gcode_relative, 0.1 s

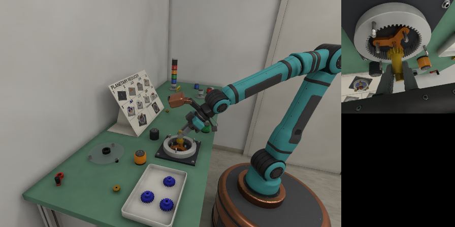R 499 267 88, 60 25 -76, -38 93 1, 19. Camera 282 969 537, 32 -85 -42, -93 -37 4

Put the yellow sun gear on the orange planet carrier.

G91 G1 X-0.1 Y0.0 Z-5.3 A0.0 B0.0 C0.0 S0.0
